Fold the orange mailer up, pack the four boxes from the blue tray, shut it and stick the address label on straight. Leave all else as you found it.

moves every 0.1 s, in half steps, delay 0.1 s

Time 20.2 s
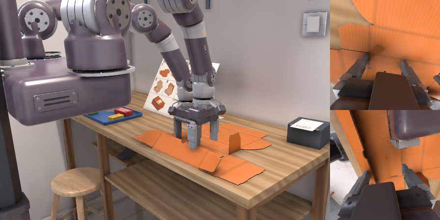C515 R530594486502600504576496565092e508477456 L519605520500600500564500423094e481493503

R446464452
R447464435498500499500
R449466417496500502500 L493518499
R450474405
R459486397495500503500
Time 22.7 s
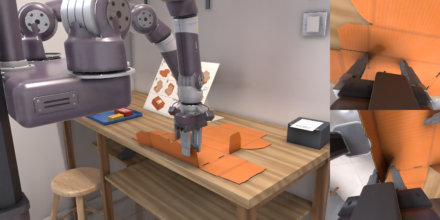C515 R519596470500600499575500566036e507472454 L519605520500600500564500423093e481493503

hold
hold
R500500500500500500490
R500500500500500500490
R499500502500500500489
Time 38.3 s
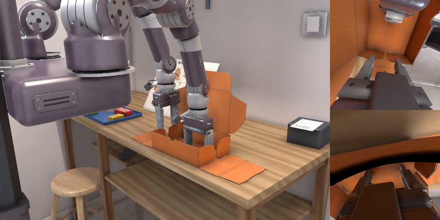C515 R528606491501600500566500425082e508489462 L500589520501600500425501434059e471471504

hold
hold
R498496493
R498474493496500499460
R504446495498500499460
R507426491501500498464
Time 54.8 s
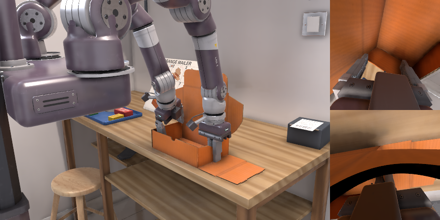C515 R540606476504600504566500425006e517486453 L505593520513587547437544436094e468481485

L477516513495504513500
L479522511
L480526510
L479530507
L479534507
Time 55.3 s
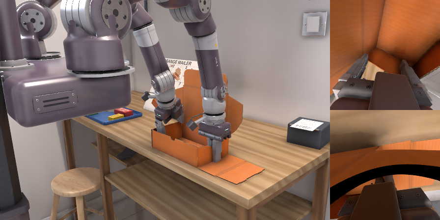C515 R540606476504600504566500425006e517486453 L505593520512588546436543436094e468481486

hold
hold
L477524510494502511500
L476518511
L476516511
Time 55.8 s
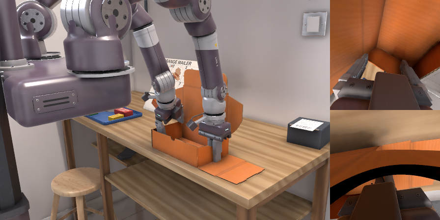C515 R540606476504600504566500425006e517486453 L505593520513588547436543436094e468481486

L476518511496504512500
L477522510
L478528508
L478532508
L478534508
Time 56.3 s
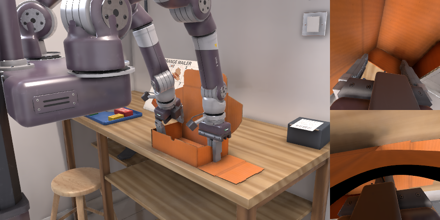C515 R540606476504600504566500425006e517486453 L505593520513588546436543436094e468481486

R501514498
hold
hold
L477526510494502511500
L477518510493500509500
L477516510494502511500
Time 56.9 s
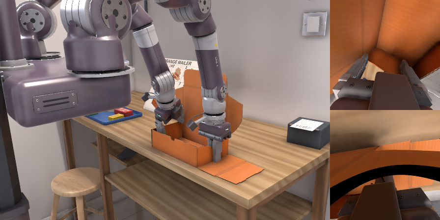C515 R540606476504600504566500425006e517486453 L505593520513587547436543436094e468481486

L477518510
L477522510496502512500
L478528508
L478532508
L478534508
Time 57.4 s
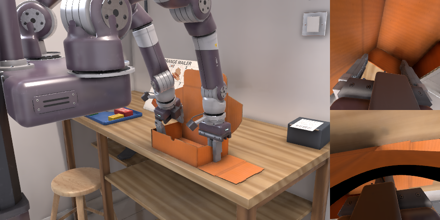C515 R540606476504600504566500425006e517486453 L505593520513588546436543436094e468481486

hold
hold
R501518498 L479526507493506512500
R501522498 L478518506493510512500
R501524498 L477512507
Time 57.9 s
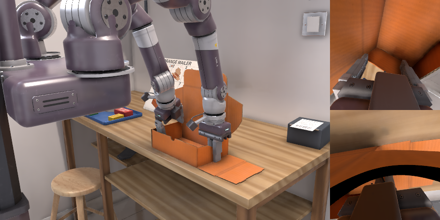C515 R540606476504600504566500425006e517486453 L505593520513587547436544437094e468481486

R502524497 L476508511
L475506513
R504524495 L473506515
hold
L475510513
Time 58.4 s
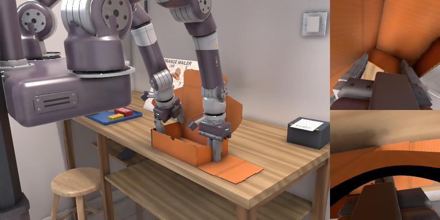C515 R540606476504600504566501425006e517486453 L505593520515589544435542436094e467480487

L476516511
L476522511
L476528511
R502524494 L476534511
hold
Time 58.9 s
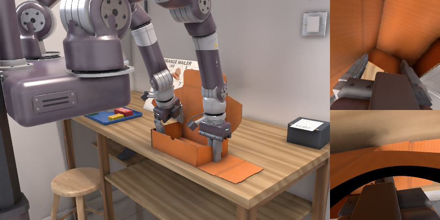C515 R540606476504600504566500425006e517486453 L505593520514589544435542436094e467480487

hold
R502502504500500500500 L476534511
hold
R503502505
hold
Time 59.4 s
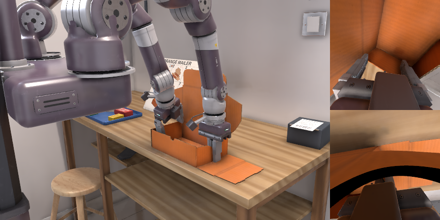C515 R539606476504600504566500425006e517486453 L505593520513588546435543437094e467481487

R499500504
R499500504500500500500
hold
hold
R503502505500500500510
R503502505500500500509
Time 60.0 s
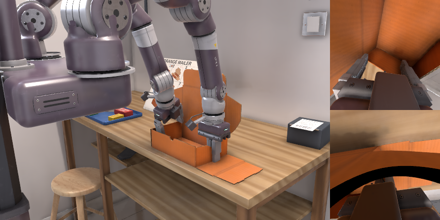C515 R539606476504600504566500425006e517486453 L505593521513588546435543438094e467481487

R502502504
hold
hold
R502508501500498500500 L482532504491500511500
R504516498 L483534502
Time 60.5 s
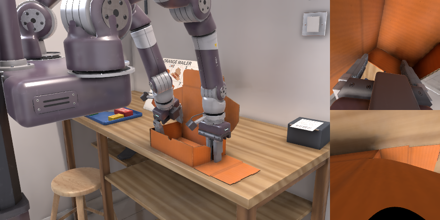C515 R539606476504600504566500425015e517486453 L504593521514587548434544440094e467482486

R504518495500498500500
R504520495
hold
hold
R500504503498508499500 L486528499489504511500
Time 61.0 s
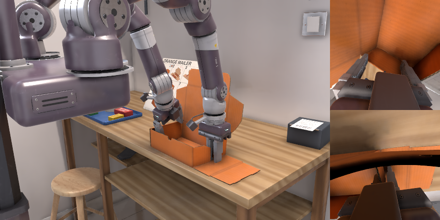C515 R539606476503600504567501425015e518486453 L504593521514586549434545440094e467482486

R497492510497514498500 L487524497489508511500
R497490520497510500500
R497492523499504502500 L487522497
R499498514 L488522496490504510500
R499500504499500502500
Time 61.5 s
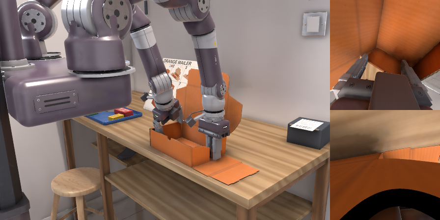C515 R539604479503600503561500421015e516486455 L504594521515587547432544441094e466482486

hold
hold
hold
R502500501500500500485
hold
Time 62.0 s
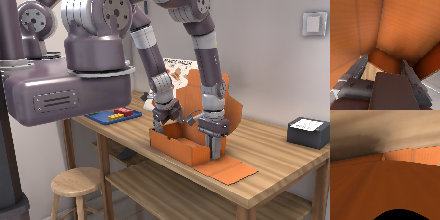C515 R539604479502600502561500421008e516486455 L504594521514587547431543441094e467482486

hold
hold
R498502506501498498500
R498504506504498495500
R498510506506498492500
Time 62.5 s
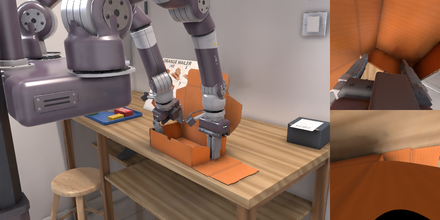C515 R539605479503600503560500420006e516486454 L504594521514587547431543441094e467482486

R498514503506498492500
R498514503504496495500
hold
hold
hold
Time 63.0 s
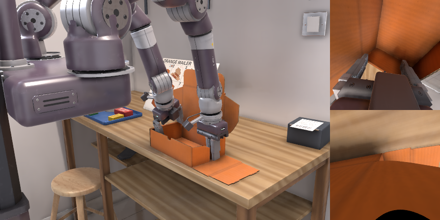C515 R539605479509599507560500420006e515485454 L504594521514587547431543441094e467482486

L493502499492496504500
L494484501490488500500
R496506502 L499472502490488500500
R496502502499500502517 L500468497492490501500
R496500499 L498480496
hold
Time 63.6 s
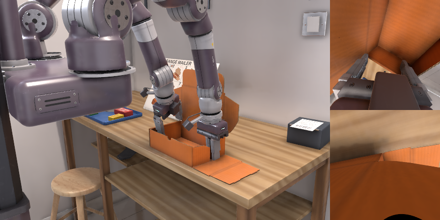C515 R539606480509599507561500421023e515485454 L504589521511590543437540434094e467475487

hold
R497496498
R492476494
R488448493
R483420489
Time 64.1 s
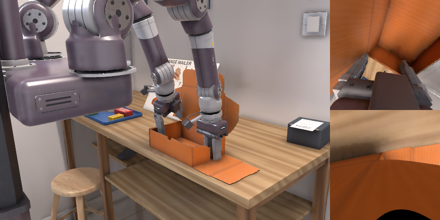C515 R539604479508599506561500421023e515483454 L504588521511590543437539433094e467475487

R482408484499498502540 L499498494498496499470
R500418464499500504540 L510500477489474501500
R523440442497500508540 L520506458478446506460
R546470422497500510532 L522516456468424505466
R558496416497500510500 L516526467463412499464
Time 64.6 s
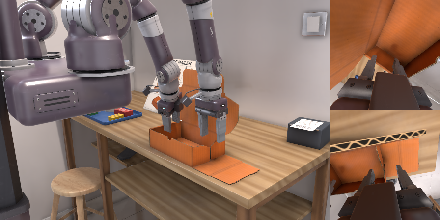C515 R539583470505600506561501421082e516463444 L506589515499594534455530416030e476475488

R554530421498502509500 L505534481460404486500
R542558436497502508500 L497538490459402475500
R521576460498502506500 L492538501457404471500
R505576484499500504500 L493536509457412471500
R499566494499500502500 L494532511462434478500
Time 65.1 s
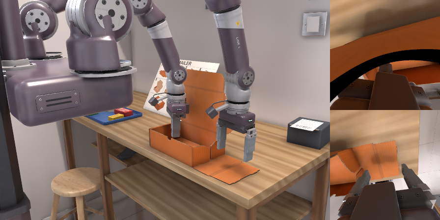C515 R550594455498600504560505420092e527473437 L507598512499600499530499405000e476480499

R498550499 L495526509470458484500
R498532499 L498520503482480491500
R498520499 L497518500
R498510499 L497516498
L497516500
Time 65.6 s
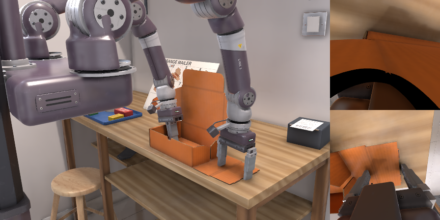C515 R550606454497600504560505420092e529484438 L507605513515597479558474423000e470487508

L497514500
L497512500500500500500
hold
hold
R497500508500498503500 L497512498
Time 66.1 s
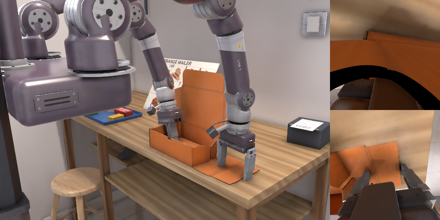C515 R550606454498600504560504420091e529485438 L507605513516597479558474423000e470489509

R496498515502496501500 L495514496
R494498518502496501500
R492498514
hold
R494494511
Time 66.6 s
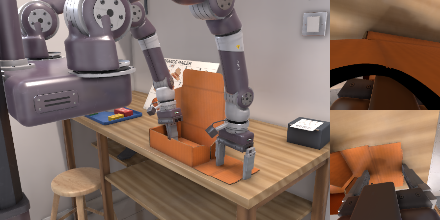C515 R550606456497600503562504421094e528485440 L507605513516597480558475423000e470488509

R494490511
R493484509
R493480509
R491476511
R489472514
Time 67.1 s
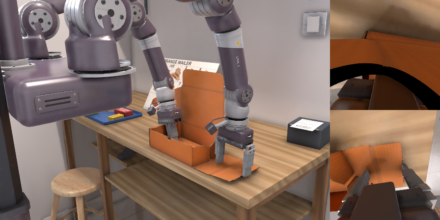C515 R550603456498600503562504421094e528482440 L507605513516597480558475423000e470488509

R486470517
R484472520
R483474522
R480474525
R479478527
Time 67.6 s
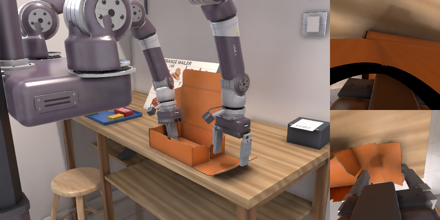C515 R548596459498600503562503421094e525475441 L507605513516597480558475423000e470488509

R479482527
R483482522
R500484500502500501500
R520494475
R533524457
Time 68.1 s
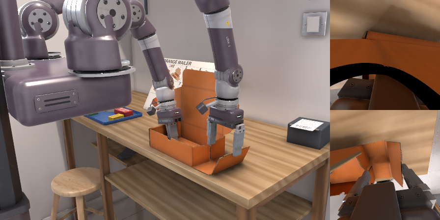C515 R544591463498600503562504422092e522471443 L507605513516597480558474423000e470488509

R536554454502500501492
R523568467
R508564486
R496538502
R490510510
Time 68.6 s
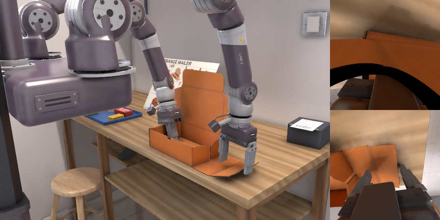C515 R551603455496600504562505422084e529482438 L507605513516597480558474423000e470488509

R491490511
R493482509
R491476511
R490472513
R488472516
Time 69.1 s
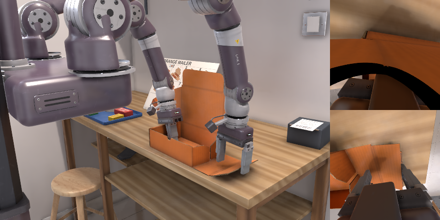C515 R549602457497600504562505421084e527481440 L507605513516597480558474423000e470488509

R485474519
R483476522
R480478522500500500460
R490488513497500498460
R499496502495500496460
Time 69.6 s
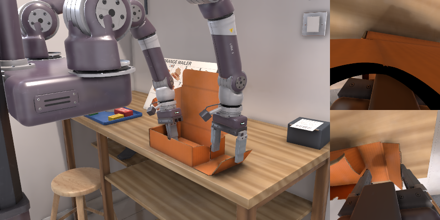C515 R546595461497600504562505421069e524475442 L507605513516597480558474423000e470488509

R505500494495500496472
R506500492497500498500
R505500494
R502498497498500499500
R500498500
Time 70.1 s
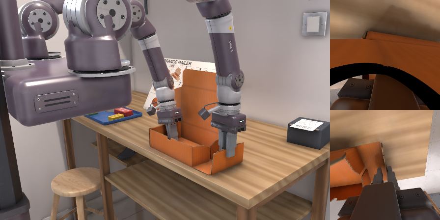C515 R546595461500600500562500421017e523474443 L507605513516597480558474423000e470488509

R499500502500500500483
hold
hold
hold
hold
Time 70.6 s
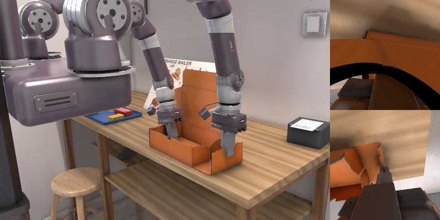C515 R546595460500600500562500421002e523474443 L507605513516597480558475423000e470488509

hold
R495484506
R491468511
R488456516
R484456520
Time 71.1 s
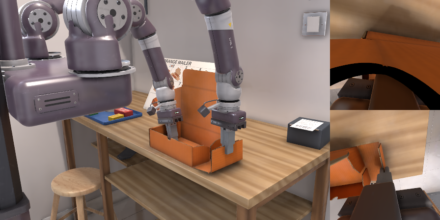C515 R546591461501600499562499421002e521469443 L507605513516597480558475423000e470488509

R480458525
R478462528
R474468533
R470472535
R469480537
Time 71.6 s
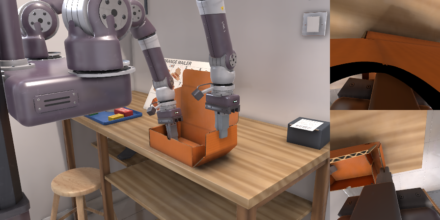C515 R542581466501600499562498421002e517463445 L507605513516597480558475423000e470488509

R470488535
R471496533
R473504532502500501518
R473514532
R471522533503500502534
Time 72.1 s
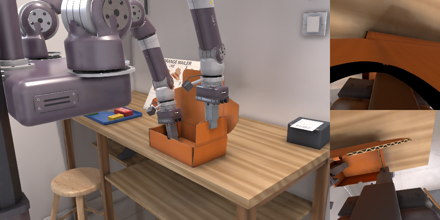C515 R536577475501600499562499421004e511460449 L507605513516597480558474423000e470488509

R469518537
R468516538
R468518538
R471520533
R475526529
